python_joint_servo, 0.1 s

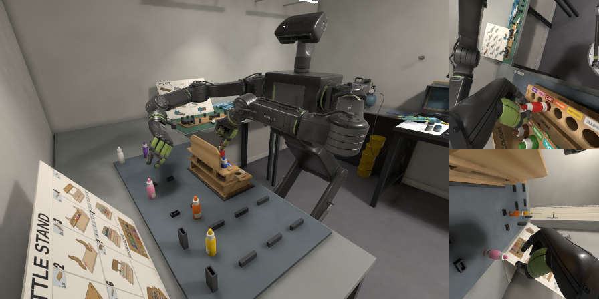R joints 87 27 -87 59 123 -47 -105, 677 -68 943, 65 20 -73, -29 96 0, 12, tips 15 28 124, 16 66 126, 7 43 74, -10 40 66, -21 39 60. L joints 85 30 -83 110 96 -53 -50, 407 -49 939, 37 -20 -91, 49 87 0, 6, tips 15 -31 124, 16 -60 125, 7 -45 63, -11 -42 56, -22 -42 51. Torso joints 357. Base. Camera 850 588 1283, -53 -74 -42, -81 59 -1
right.servo_j([1.513, 0.468, -1.515, 1.038, 2.155, -0.816, -1.826])
right.gripper.move(0.012)
right.move_thumb(0.015, 0.028, 0.124)
right.move_index(0.016, 0.066, 0.126)
right.move_middle(0.007, 0.043, 0.074)
right.move_ring(-0.010, 0.040, 0.066)
right.move_little(-0.021, 0.039, 0.060)
left.servo_j([1.484, 0.519, -1.440, 1.924, 1.672, -0.930, -0.873])
left.gripper.move(0.006)
left.move_thumb(0.015, -0.031, 0.124)
left.move_index(0.016, -0.060, 0.125)
left.move_middle(0.007, -0.045, 0.063)
left.move_ring(-0.011, -0.042, 0.056)
left.move_little(-0.022, -0.042, 0.051)
torso.move(0.357)
base.move(0.000, 0.000, 0.000)

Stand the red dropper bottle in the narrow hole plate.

right.servo_j([1.452, 0.421, -1.486, 0.956, 2.140, -0.761, -1.888])
right.move_thumb(0.016, 0.027, 0.124)
right.move_middle(0.007, 0.044, 0.074)
right.move_ring(-0.010, 0.040, 0.065)
right.move_little(-0.021, 0.039, 0.059)
left.servo_j([1.481, 0.522, -1.441, 1.927, 1.671, -0.929, -0.875])
left.gripper.move(0.000)
left.move_thumb(0.016, -0.042, 0.121)
left.move_index(0.017, -0.050, 0.122)
left.move_ring(-0.011, -0.043, 0.056)
left.move_little(-0.021, -0.041, 0.052)
